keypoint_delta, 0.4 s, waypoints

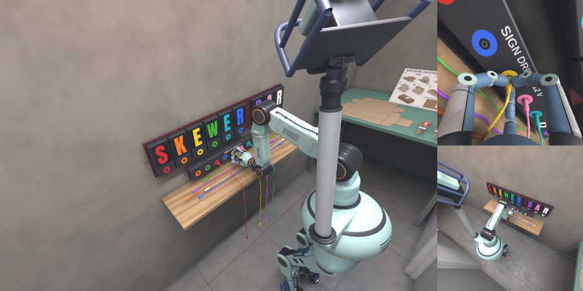R 19 795 1067, -62 5 78, 66 -50 56, 6, tips 0 -12 131, 8 5 132, -11 6 132. Base. Camera 1661, -6 56 83, 99 10 0

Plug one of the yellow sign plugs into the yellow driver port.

R500500500491507492508494506t500522479i472484467m529483465 B500500500
